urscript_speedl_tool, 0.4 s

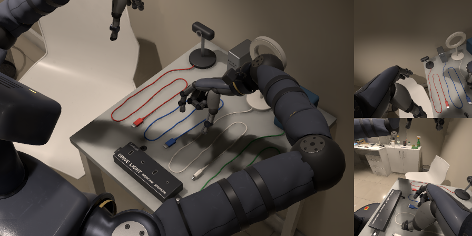R 16 944 792, -42 83 -38, -67 0 75, 45, tips 15 4 126, 15 84 120, 6 43 74, -10 40 66, -22 39 60. L -134 753 929, 0 100 0, -43 0 -90, 96, tips 15 12 123, 21 -106 124, 4 -106 125, -13 -107 122, -28 -104 102. Camera 1090, -2 77 64, 100 2 0

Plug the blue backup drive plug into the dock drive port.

speedl(in_tool([-0.103, 0.102, 0.188, 0.00, 0.00, 0.00]), a=5) # right
rq_move(181) # right
set_thumb([0.001, 0.030, -0.039]) # right
set_index([0.004, -0.025, -0.011]) # right
set_middle([0.000, 0.000, 0.000]) # right
set_ring([0.000, 0.000, 0.000]) # right
set_little([0.000, 0.000, 0.000]) # right
speedl(in_tool([0.000, 0.000, 0.000, 0.00, 0.00, 0.00]), a=5) # left
rq_move(0) # left
set_thumb([0.000, 0.000, 0.000]) # left
set_index([0.000, 0.000, 0.000]) # left
set_middle([0.000, 0.000, 0.000]) # left
set_ring([0.000, 0.000, 0.000]) # left
set_little([0.000, 0.000, 0.000]) # left
